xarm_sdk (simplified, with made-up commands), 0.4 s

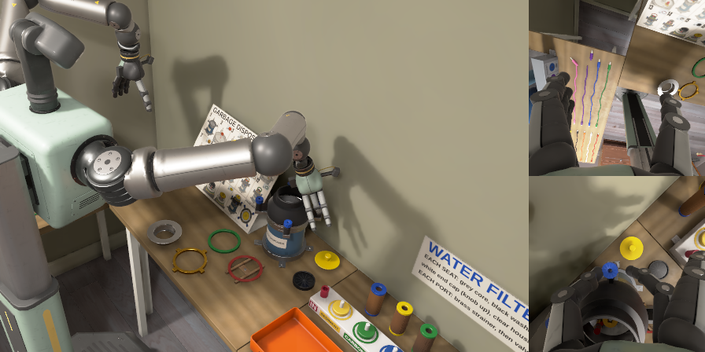R 625 -453 202, 27 -29 -92, -76 -65 -2, 32, tips 0 -29 146, 23 101 131, 0 21 146, -23 101 131. L 476 237 349, 0 0 -100, 0 -100 0, 126, tips 0 76 145, 23 -74 147, 0 -74 147, -23 -74 147. Base. Camera -438 -1032 1201, 64 48 -60, 64 -76 7
right.set_servo_cartesian([625.2, -452.6, 202.2, -178.8, -23.6, -49.8])
right.set_gripper_position(216)
right.move_thumb(0.0, -29.0, 146.0)
right.move_index(23.0, 100.7, 130.9)
right.move_middle(0.0, 20.7, 146.1)
right.move_ring(-23.0, 100.6, 131.0)
left.set_servo_cartesian([475.9, 236.7, 348.6, 179.7, 0.2, 0.0])
left.set_gripper_position(850)
left.move_thumb(0.0, 75.7, 144.9)
left.move_index(23.0, -74.0, 146.6)
left.move_middle(0.0, -74.0, 146.6)
left.move_ring(-23.0, -74.0, 146.6)
base.move(0.0, 0.0, 0.0)

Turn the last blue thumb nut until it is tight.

right.set_servo_cartesian([643.3, -460.3, 200.7, -179.0, -23.5, -49.9])
right.set_gripper_position(176)
right.move_thumb(0.0, -20.5, 143.9)
right.move_index(23.0, 103.2, 128.4)
right.move_middle(0.0, 22.7, 146.4)
right.move_ring(-23.0, 102.6, 129.1)
left.set_servo_cartesian([476.5, 235.5, 348.5, 179.7, 0.3, 0.0])
base.move(0.2, -0.1, -0.1)
